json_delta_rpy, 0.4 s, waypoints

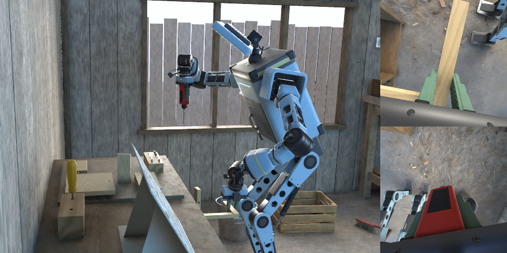R 420 -272 1021, -1 -1 -100, 40 -92 1, 42. L 306 314 589, 0 -24 -97, -100 3 -1, 23. Base. Camera 939 2243 1405, -21 -96 -21, -98 21 2

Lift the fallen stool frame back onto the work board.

{"right": {"position": {"x": 30.2, "y": -29.3, "z": 47.6}, "rotation": {"roll": 0.2, "pitch": 0.5, "yaw": 0.1}, "grip": 0.27}, "left": {"position": {"x": 23.2, "y": -37.6, "z": 137.5}, "rotation": {"roll": -4.3, "pitch": 5.2, "yaw": 5.7}, "grip": 0.11}}
